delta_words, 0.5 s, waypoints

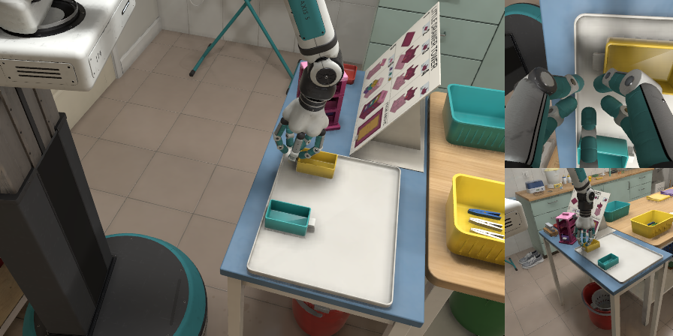R 126 751 808, -15 99 7, 38 12 -92, 28, tips 0 -22 147, 21 -7 147, 13 18 147, -13 18 147, -21 -7 147. Base. Camera 830, 2 71 70, 100 -3 0

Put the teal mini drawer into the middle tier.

R right 19 up 20 near 117 tipnear 10 cw 41 tipleft 22 close 1t500501500i501499500m499500500r501499500l499499500 B500499500
